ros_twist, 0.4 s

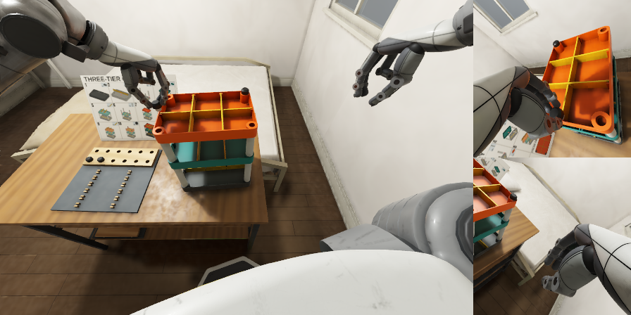R 364 -403 420, 1 1 -100, 100 -1 1, 19, tips 16 33 134, 26 68 135, 6 68 136, -10 43 71. L 572 68 365, 0 3 -100, -44 90 2, 16, tips 16 -34 134, 26 -67 135, 7 -67 135, -11 -47 60. Base. Head -17 52. Camera 126 -24 627, 59 -18 -79, -30 -96 0

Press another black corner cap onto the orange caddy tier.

right_twist: {linear: {x: 0.000, y: -0.001, z: 0.000}, angular: {x: 0.00, y: 0.00, z: 0.00}}
right_gripper: {position: 0.019}
right_thumb: {thumb_x: 0.000, thumb_y: 0.000, thumb_z: 0.000}
right_index: {index_x: 0.000, index_y: 0.000, index_z: 0.000}
right_middle: {middle_x: 0.000, middle_y: 0.000, middle_z: 0.000}
right_ring: {ring_x: 0.000, ring_y: 0.000, ring_z: 0.000}
left_twist: {linear: {x: -0.108, y: -0.212, z: -0.003}, angular: {x: 0.02, y: 0.01, z: -0.35}}
left_gripper: {position: 0.002}
left_thumb: {thumb_x: 0.000, thumb_y: 0.000, thumb_z: 0.000}
left_index: {index_x: 0.000, index_y: 0.000, index_z: 0.000}
left_middle: {middle_x: 0.000, middle_y: 0.000, middle_z: 0.000}
left_ring: {ring_x: 0.000, ring_y: 0.000, ring_z: 0.000}
cmd_vel: {linear: {x: 0.000, y: 0.000}, angular: {z: 0.000}}
head: {pan: 0.00, tilt: 0.00}
